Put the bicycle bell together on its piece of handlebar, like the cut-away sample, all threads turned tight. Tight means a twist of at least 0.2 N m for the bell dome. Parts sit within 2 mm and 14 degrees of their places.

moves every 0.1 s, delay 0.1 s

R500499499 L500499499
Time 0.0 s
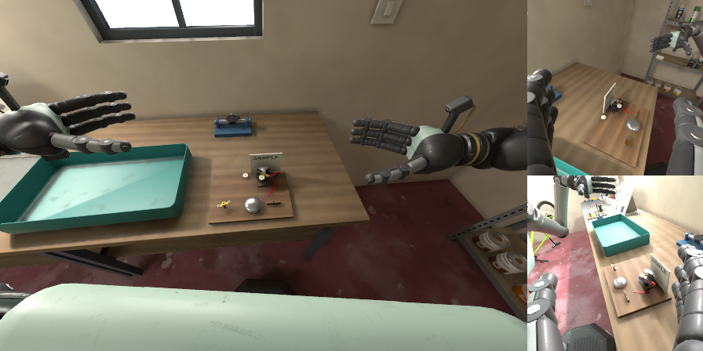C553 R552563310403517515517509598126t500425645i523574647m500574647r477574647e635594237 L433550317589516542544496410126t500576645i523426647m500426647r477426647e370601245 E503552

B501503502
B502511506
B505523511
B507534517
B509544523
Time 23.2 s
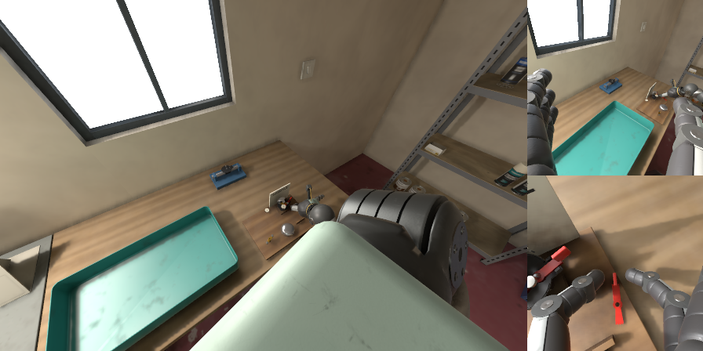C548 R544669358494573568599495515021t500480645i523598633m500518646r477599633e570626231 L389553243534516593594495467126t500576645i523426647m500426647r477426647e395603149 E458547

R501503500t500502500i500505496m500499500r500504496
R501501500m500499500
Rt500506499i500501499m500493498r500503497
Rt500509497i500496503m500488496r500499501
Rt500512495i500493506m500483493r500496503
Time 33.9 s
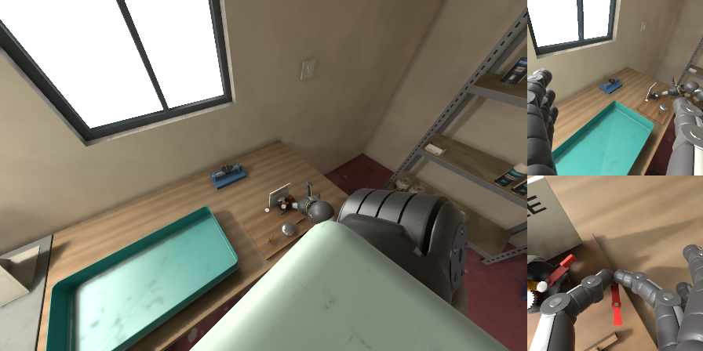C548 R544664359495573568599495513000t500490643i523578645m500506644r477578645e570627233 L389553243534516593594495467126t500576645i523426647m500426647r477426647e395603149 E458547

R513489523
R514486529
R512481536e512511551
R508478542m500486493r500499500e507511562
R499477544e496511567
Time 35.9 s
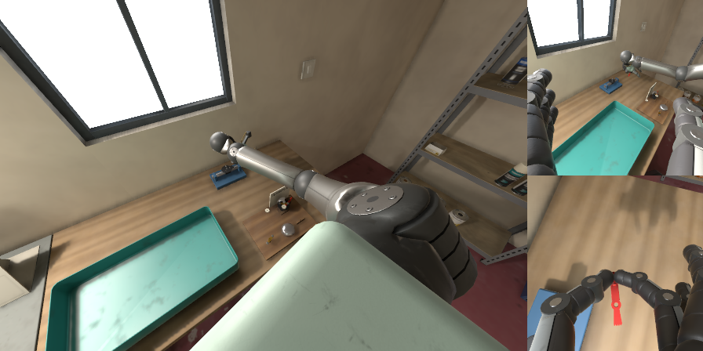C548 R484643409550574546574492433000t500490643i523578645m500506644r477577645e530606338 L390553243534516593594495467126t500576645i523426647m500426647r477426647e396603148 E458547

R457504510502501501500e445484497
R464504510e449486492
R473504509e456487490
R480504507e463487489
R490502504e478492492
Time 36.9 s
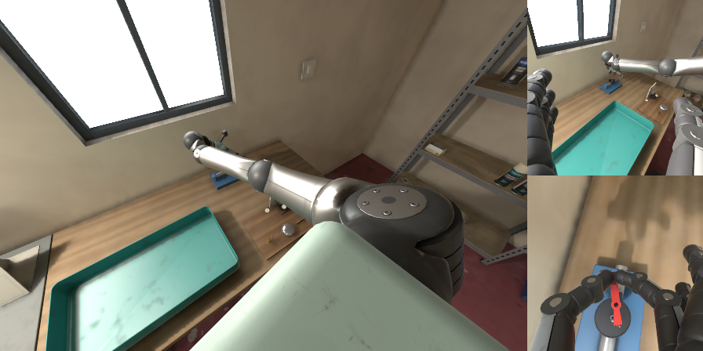C548 R462646416550573547573494431000t500490643i523578645m500506644r477577645e502596334 L390552243534516593594496467126t500576645i523426647m500426647r477426647e396603148 E458547

R501501498
R502505496
R502509496500500501500e494503494
R501513497e488501491
R501514498e486500491
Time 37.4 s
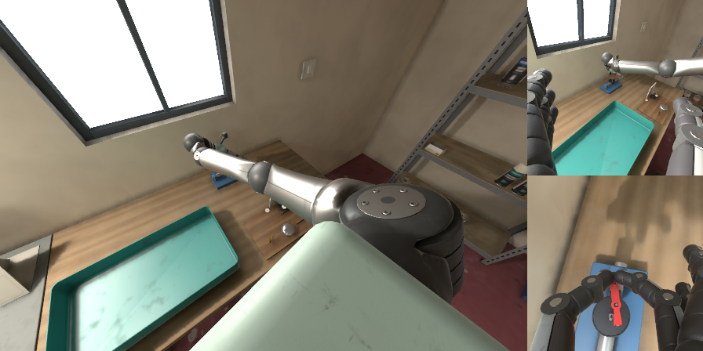C548 R462649415549573547573495431000t500490643i523578645m500506644r477577645e501598332 L390552243534516593594495467126t500576645i523426647m500426647r477426647e396603148 E458547

R502512498e488500492
R501509499
R502504500
R502500499
hold
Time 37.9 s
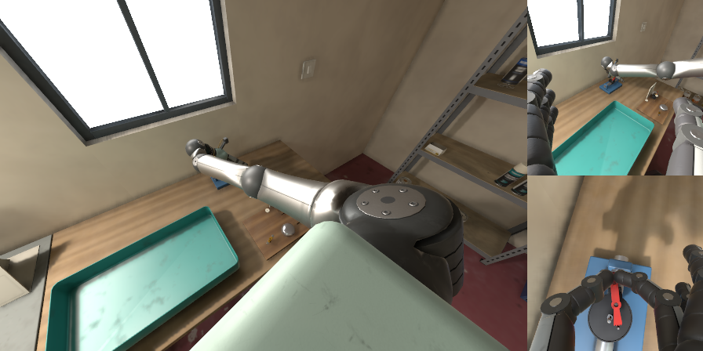C548 R462655415549573547573495431000t500490643i523578645m500506644r477577645e498598330 L390552243534516593594495467126t500576645i523426647m500426647r477426647e396603148 E458547

hold
hold
hold
R502498499
hold
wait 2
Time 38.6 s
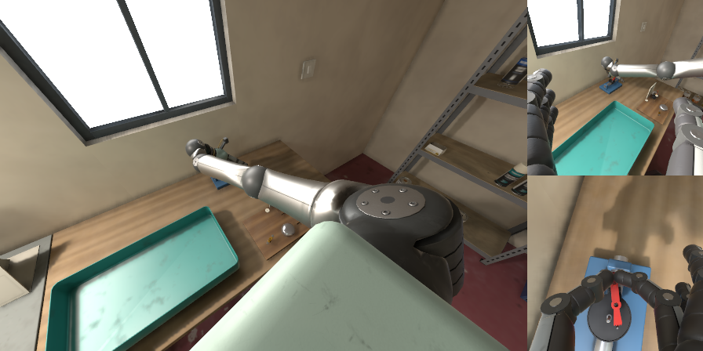C548 R462654414549573547573495432000t500490643i523578645m500506644r477577645e498598330 L390552243534516593594495467126t500576645i523426647m500426647r477426647e396603148 E458547

R502499500
hold
R502501500501501500500e490495496
R502504500e488495494
R501505499500500500500e491497495
R502505499e494498497
R502503500
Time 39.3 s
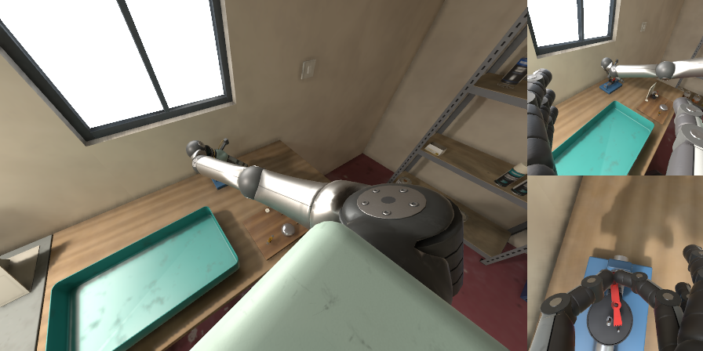C548 R462657415550573547572495431000t500490643i523578645m500506644r477577645e495597328 L390553243534516593594495467126t500576645i523426647m500426647r477426647e396603148 E458547

hold
hold
Rt500508497m500487494
R503499499t500503499m500495498
Rt500499500m500501500
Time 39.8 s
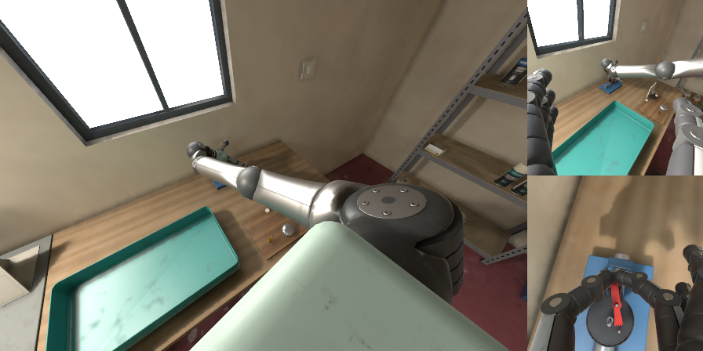C548 R462657415550573547572495431000t500489644i523578645m500506644r477577645e495597328 L390553243534516593594495467126t500576645i523426647m500426647r477426647e396603148 E458547

hold
Rm500501500
Rt500499500
Rt500498500m500502500
Rt500497500
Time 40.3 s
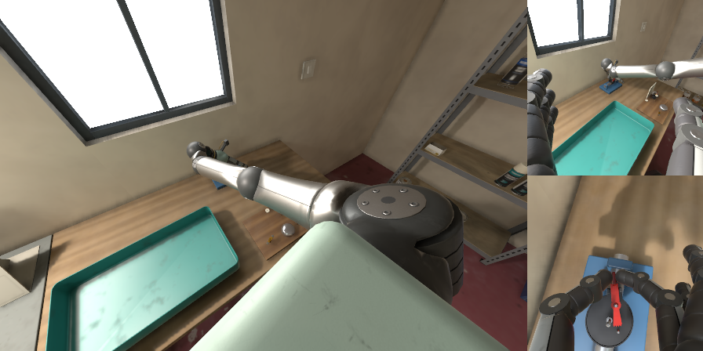C548 R462657415550573547572495431003t500488644i523578645m500508645r477577645e495597328 L390553243534516593594495467126t500576645i523426647m500426647r477426647e396603148 E458547

hold
Ri500511494m500503501r500511494
Rt500498500i500514492m500504501r500517491
R501496499t500498501i500514492m500505502
R501491499i500512492r500513492e497497500
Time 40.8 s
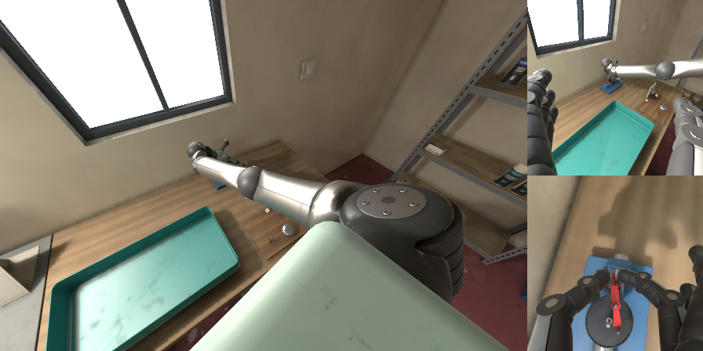C548 R462657415550573547572495431009t500485644i523588640m500512645r477589639e495597328 L390553243534516593594495467126t500576645i523426647m500426647r477426647e396603148 E458547

R502485498500499501500i500509493r500510492e500499501
R503481496500498502500t500498500i500508494m500502500r500508493e508503504
R504478491500495505500m500502500e524509510
R504476485499490509500i500505497e540513516
R504476480499487511500t500498500m500502500e548512518
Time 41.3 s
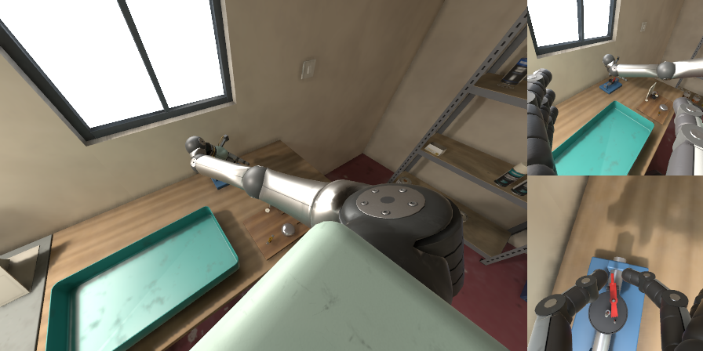C548 R462648412542576550577500436015t500482645i523600631m500516646r477598633e507601333 L390553243534516593594495466126t500576645i523426647m500426647r477426647e396603148 E458547

R505477476499484513500e551510515
R504478474499482514500t500498500m500502500e550512508
R504477471501480514500t500498500m500502500e549520497
R504475469502478514500e545530483
R505472467503476512500t500497500m500503500e536532475
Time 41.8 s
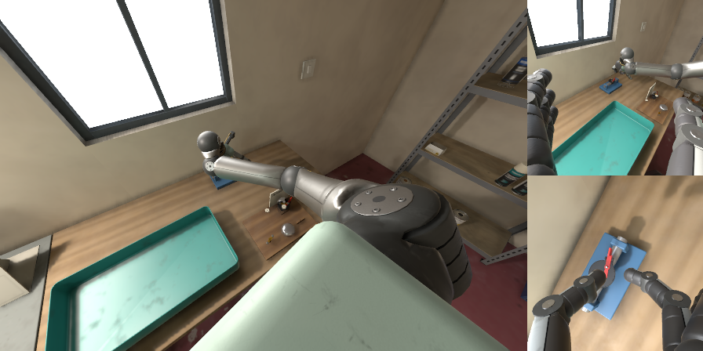C548 R462635397502581558592522466020t500480645i523603629m500518646r477598633e535611334 L390552243534516593594495466126t500576645i523426647m500426647r477426647e396603148 E458547

R505472465503475510500t500498500m500502500e524532469
R504471462503475506500t500497500m500503500e517526472
R504471460503476501500
R503473459501478497500t500497500m500503500
R503477459499480495500
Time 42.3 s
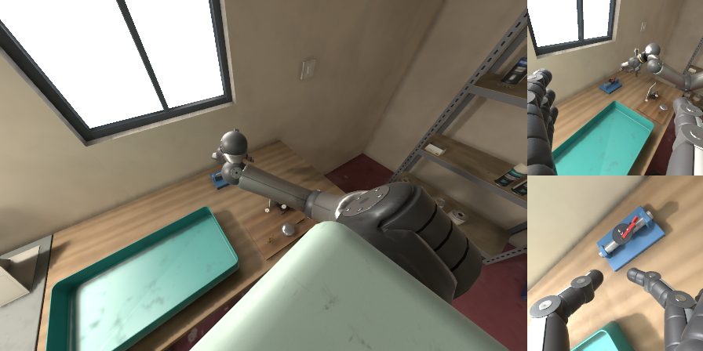C548 R463620377467577554594532512026t500477645i523603629m500521646r477598633e546620325 L390553243534516593594495466126t500576645i523426647m500426647r477426647e396603148 E458547

R503483463499484494500
R502490467499488495500
R501495472498491496500
R502499480499494497500
R502500489
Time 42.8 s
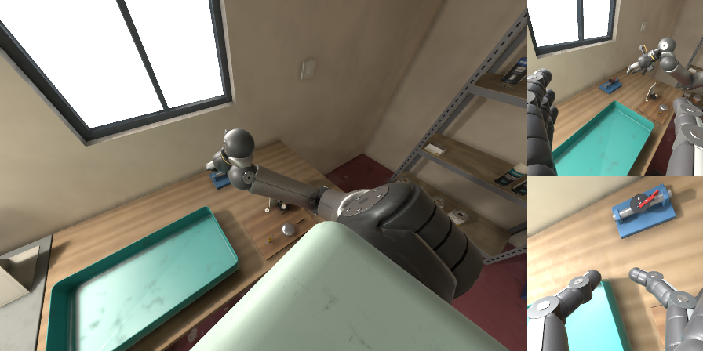C548 R463614358462581544591524534030t500475645i523603629m500523647r477598633e550618327 L390553243534516593594495466126t500576645i523426647m500426647r477426647e396603148 E458547

R501500496499499500500
R501500500
hold
hold
hold
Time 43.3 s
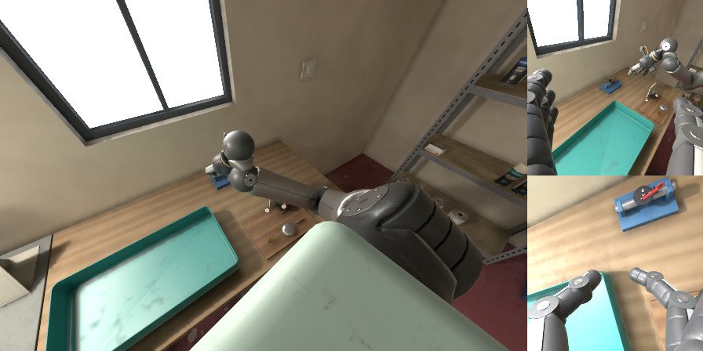C548 R463614357462582543590524536030t500475645i523603629m500523647r477598633e550619326 L390553243534516593594495467126t500576645i523426647m500426647r477426647e396603148 E458547

B500498498
B501491492
B503481484
B505470475
B505460467
B506452460
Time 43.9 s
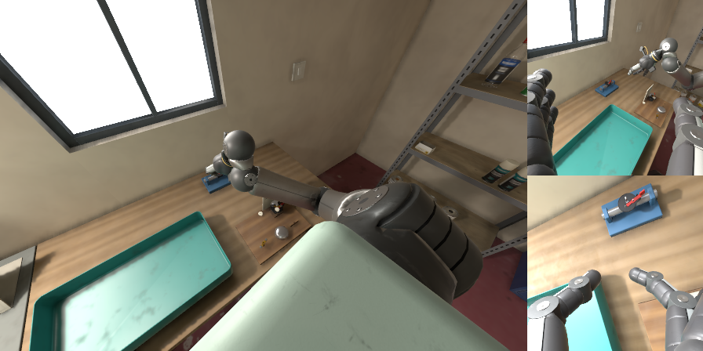C548 R464614358462582543590523536030t500475645i523603629m500523647r477598633e554619329 L390553244534516593594495466126t500576645i523426647m500426647r477426647e397603153 E458547

B506446453
B507441449
B507436445
B507434444
B507435445
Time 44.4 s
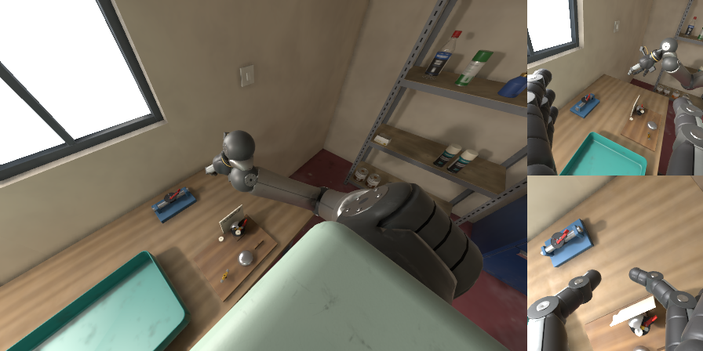C548 R464614357462582543590524536030t500475645i523603629m500523647r477598633e555619328 L390553243534516593594495466126t500576645i523426647m500426647r477426647e397603153 E458547

B507435445
B506441448
B506445452
B506453460
B505460466
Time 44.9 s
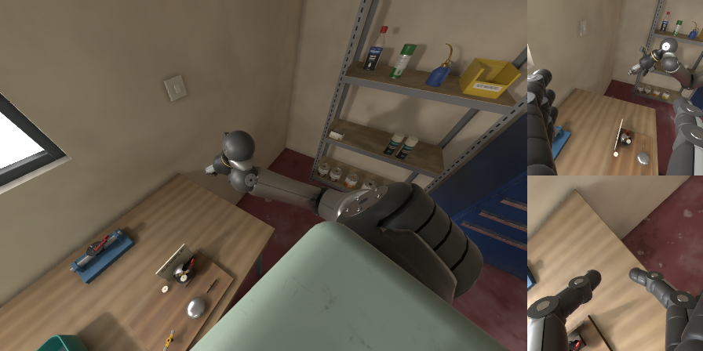C548 R463614356461582543590524536030t500475645i523603629m500523647r477598633e552618327 L390552243534516593594496466126t500576645i523426647m500426647r477426647e396603151 E458547

B504470474
B503480482
B501490491
hold
hold
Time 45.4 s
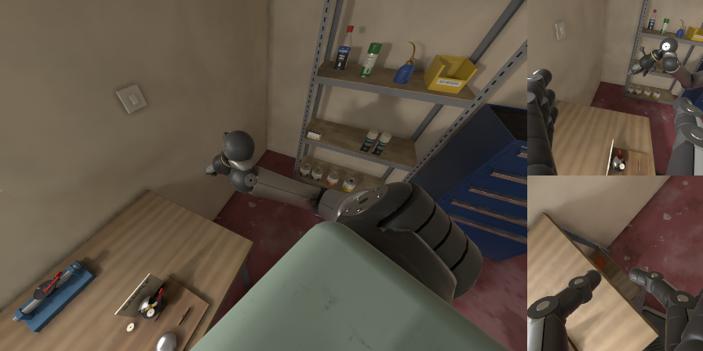C548 R463614356461582543590524536030t500475645i523603629m500523647r477598633e549618325 L389552242534516593594496467126t500576645i523426647m500426647r477426647e395603147 E458547

hold
hold
hold
hold
hold
